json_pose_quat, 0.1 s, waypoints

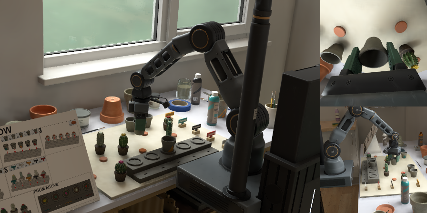R 502 101 98, 0 0 -100, -82 58 0, 54. Base. Camera -858 1238 846, 69 -63 -35, -65 -75 7
{"arm": {"position": [0.502, 0.101, 0.098], "rotation": [0.001, 0.460, -0.888, 0.002], "gripper": 0.054}, "base": [0.000, 0.000, 0.000]}

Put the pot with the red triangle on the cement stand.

{"arm": {"position": [0.484, 0.083, 0.137], "rotation": [0.003, 0.546, -0.838, -0.002], "gripper": 0.044}, "base": [0.000, 0.000, -0.001]}
